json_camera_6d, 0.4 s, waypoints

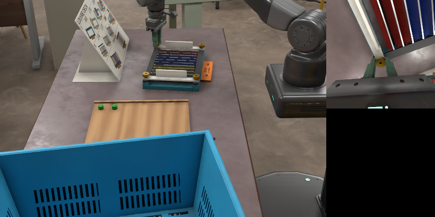R -27 -289 2162, 2 85 52, -42 48 -77, 24. Base. Camera 951, -2 -85 -53
{"arm": {"position": [-0.027, -0.289, 2.162], "rotation": [0.909, 0.200, -0.367, -0.417, 0.485, -0.769], "gripper": 0.024}, "base": [0.000, 0.000, 0.000]}

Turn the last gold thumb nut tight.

{"arm": {"position": [-0.028, -0.288, 2.163], "rotation": [0.918, 0.189, -0.347, -0.395, 0.491, -0.777], "gripper": 0.040}, "base": [0.000, 0.000, 0.000]}
